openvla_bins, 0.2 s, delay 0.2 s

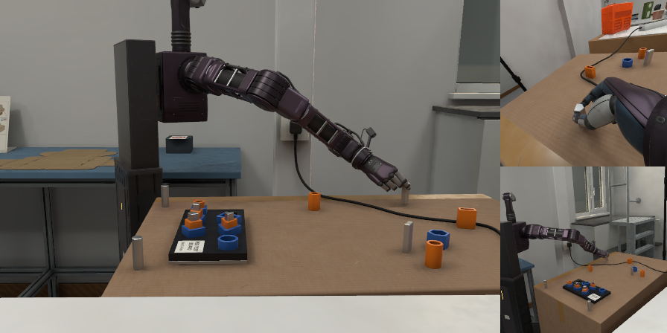R 408 51 1177, 75 61 27, 20 19 -96, 5, tips 14 27 104, 13 51 105, 6 38 53, -9 36 47, -18 35 42. Base. Camera 321, 1 -98 -19

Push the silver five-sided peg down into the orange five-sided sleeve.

128 128 128 128 128 128 0 128 128 128 128 128 128 128 128 128 128 128 128 128 128 128 128 128 128
